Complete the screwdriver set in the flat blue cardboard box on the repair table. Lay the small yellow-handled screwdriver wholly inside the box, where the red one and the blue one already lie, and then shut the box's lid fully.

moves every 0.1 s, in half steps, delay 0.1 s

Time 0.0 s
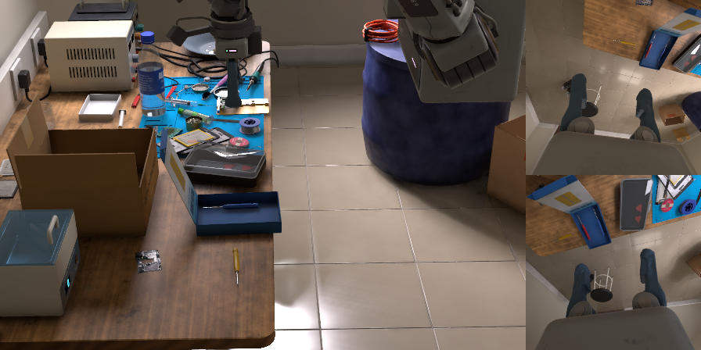C530 R483656638500600500500500600072e533572664 L490643559500600500500500600072e540571532

hold
B502500495
B507501481
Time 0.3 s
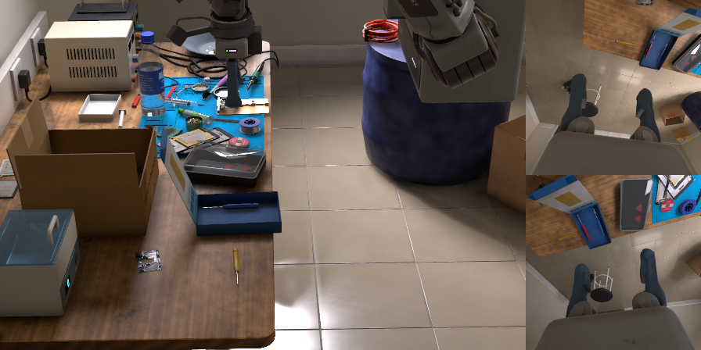C530 R483656638500600500500500600072e533572665 L490643559500600500500500600072e540571532

B513502463
B518502448
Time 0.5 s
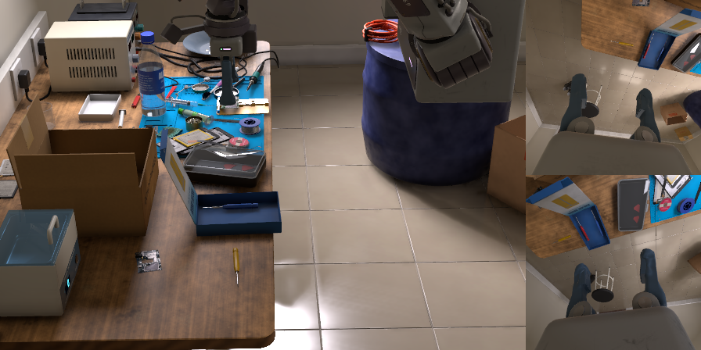C530 R482656642500600500504500600072e533572666 L486643563500600500504500600072e537571533

B521502440
B522502437
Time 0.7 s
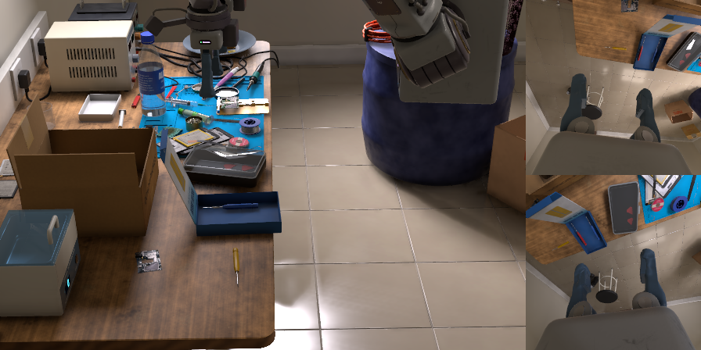C530 R481656650500600500512500599072e534572669 L478643571500600500512500599072e528571536

B521502441
B517502451
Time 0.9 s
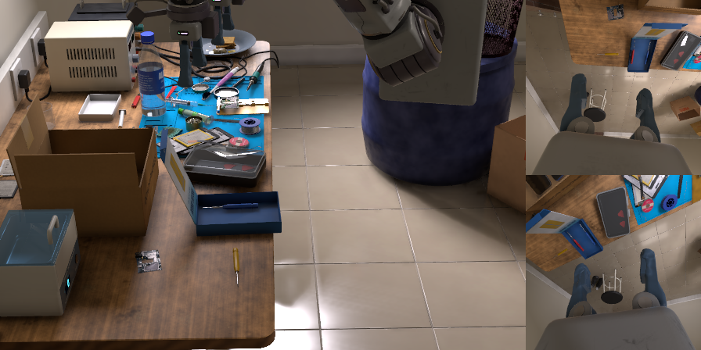C530 R480656659500600500522500598072e535572673 L470643581500600500522500598072e516571542

B511501466
B505500484
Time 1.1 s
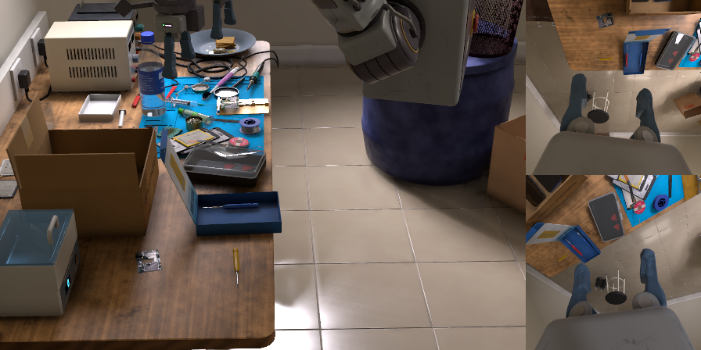C530 R480655666500600500528500596072e536572676 L465643588500600500528500596072e507571547

hold
hold
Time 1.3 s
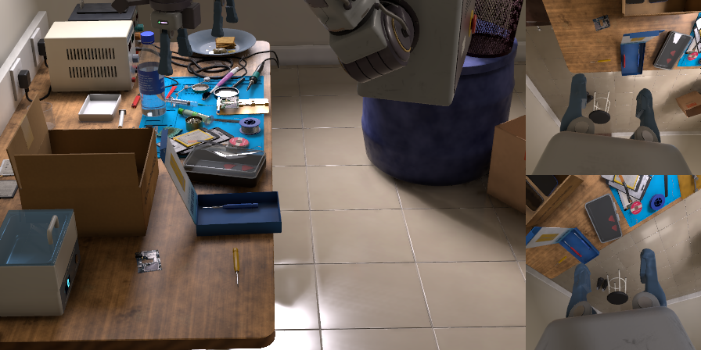C530 R481655668500600500530500595072e537572678 L464643591500600500530500595072e504571549

hold
hold
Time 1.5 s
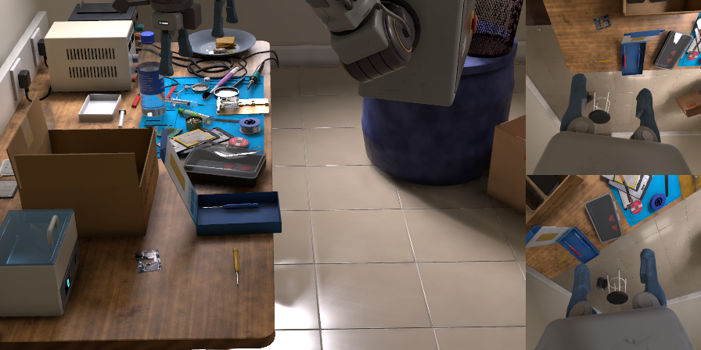C530 R481656667500600500530500595072e537572678 L464643590500600500530500596072e504571549

L506514496500506498460
L512532492500514498460
